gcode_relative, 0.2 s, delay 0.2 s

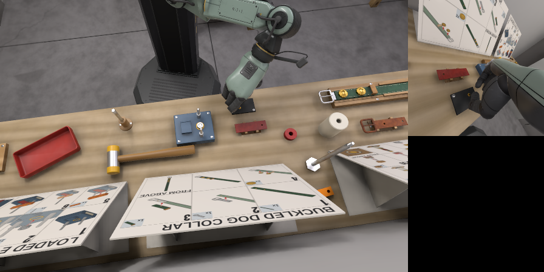R 428 385 33, 5 -8 -100, 84 -54 9, 4, tips 23 39 129, 24 73 131, 8 53 90, -13 48 80. Base. Camera 793 344 708, -33 -7 -94, -17 98 -1

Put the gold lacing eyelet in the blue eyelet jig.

G91 G1 X0.0 Y0.0 Z-9.3
